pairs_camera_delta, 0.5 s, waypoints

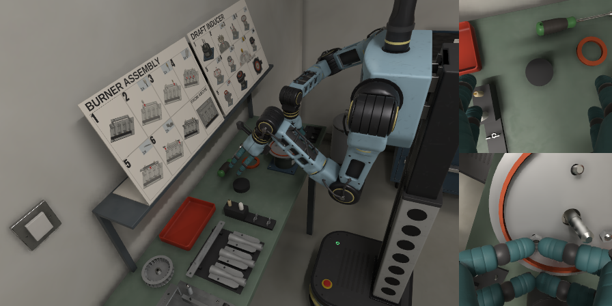R 256 -51 1285, 13 73 68, -99 11 7, 1, tips 19 -8 109, 19 10 109, -19 7 109, -19 -7 109. L 62 18 1082, -26 51 82, 65 -54 54, 112, tips 19 66 131, 19 -66 131, -19 -66 131, -19 66 132. Base. Camera 876, -13 -78 -62

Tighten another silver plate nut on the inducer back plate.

R: position x=+18 y=+5 z=-10 rotation rx=+8.5 ry=+48.7 rz=+38.5 grip=-1 thumb thumb_x=+0 thumb_y=+2 thumb_z=-2 index index_x=+0 index_y=-7 index_z=-3 middle middle_x=+0 middle_y=-4 middle_z=-3 ring ring_x=+0 ring_y=+4 ring_z=-3 | L: position x=+0 y=+0 z=+0 thumb thumb_x=+0 thumb_y=+0 thumb_z=+0 index index_x=+0 index_y=+0 index_z=+0 middle middle_x=+0 middle_y=+0 middle_z=+0 ring ring_x=+0 ring_y=+0 ring_z=+0
